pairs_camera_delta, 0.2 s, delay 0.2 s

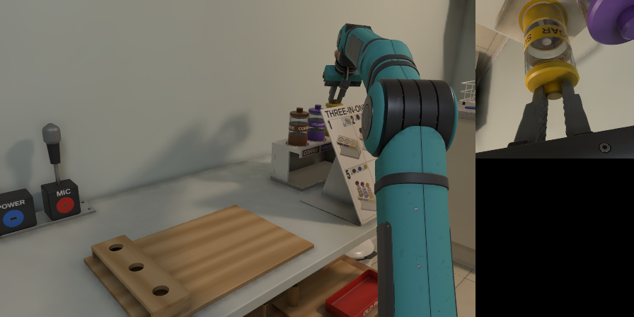R 320 -196 1219, -4 61 79, -100 -1 -4, 17. Camera 1249, 2 -95 -31

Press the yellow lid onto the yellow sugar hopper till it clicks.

position x=+0 y=+22 z=+12 grip=-17
